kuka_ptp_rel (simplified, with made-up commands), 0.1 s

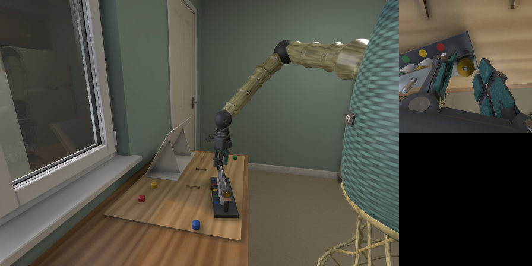R joints 112 54 31 114 -95 -48 -115, 613 -365 125, 0 0 -100, -18 -98 0, 40. Torso joints 820. Base. Camera 332 539 563, 39 -88 -28, -91 -41 1

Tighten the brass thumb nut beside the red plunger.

PTP_REL {A1 -0.30, A2 0.19, A3 0.28, A4 -0.01, A5 -0.20, A6 -0.10, A7 5.33}
GRIP(0.3)
SET_torso({t1 1.5})
